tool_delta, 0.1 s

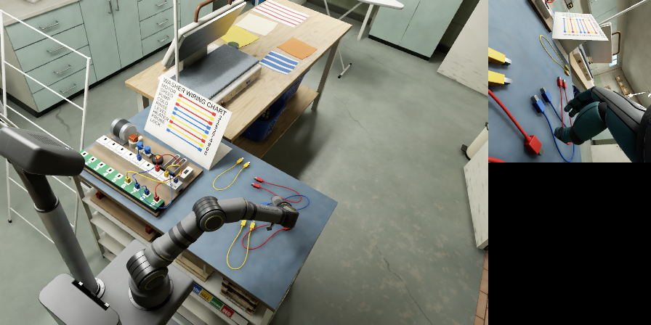R 282 1176 839, 27 92 28, -34 -18 92, 31, tips 13 18 104, 18 61 105, 3 61 106. Base. Camera 2156, 9 73 68, 99 -12 0

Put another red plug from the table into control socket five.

R493475507510502477500t500500500m500500500 B500500500
